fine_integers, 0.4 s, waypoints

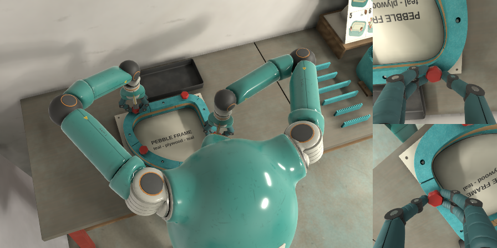R 281 -99 97, 1 -1 -100, 51 86 0, 23, tips 0 -21 145, 12 19 147, -12 20 147. L 493 166 96, 0 0 -100, 14 99 0, 23, tips 0 20 145, 12 -20 147, -12 -20 146. Base. Camera -313 289 1325, 47 -20 -86, -33 -94 4
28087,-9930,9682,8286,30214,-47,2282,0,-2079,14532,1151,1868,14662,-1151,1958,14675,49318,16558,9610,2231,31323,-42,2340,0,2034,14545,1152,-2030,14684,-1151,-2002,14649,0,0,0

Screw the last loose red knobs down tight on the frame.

27975,-9762,9638,20632,23605,38,694,0,465,13384,1151,74,13917,-1152,-21,13902,49443,16520,9624,15048,27554,25,661,0,-211,13450,1152,52,13926,-1151,40,13904,-3,20,0
